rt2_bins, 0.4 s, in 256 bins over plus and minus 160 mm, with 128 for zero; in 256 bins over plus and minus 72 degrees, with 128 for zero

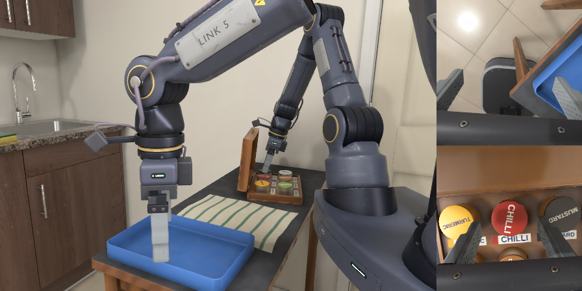R 167 -573 90, 26 -9 -96, -33 -94 0, 68. L 510 64 182, 0 0 -100, 0 -100 0, 110. Base. Camera 481 501 411, -12 -97 -21, -99 12 1

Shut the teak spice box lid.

0 118 132 210 128 128 128 97 128 128 128 128 128 128 0 128 128 128
